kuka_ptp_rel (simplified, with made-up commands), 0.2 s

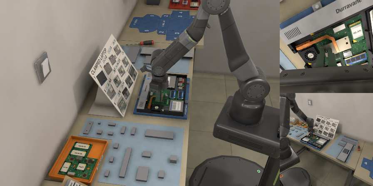R joints -24 36 103 0 41 -156, 460 110 844, 0 0 -100, -1 -100 0, 7. Torso joints 416. Base. Camera -28 1139 1744, 40 -69 -60, -87 -48 -2

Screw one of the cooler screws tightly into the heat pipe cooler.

PTP_REL {A1 -0.02, A2 0.07, A3 -0.13, A4 -0.06, A5 0.26, A6 20.97}
GRIP(0.0)
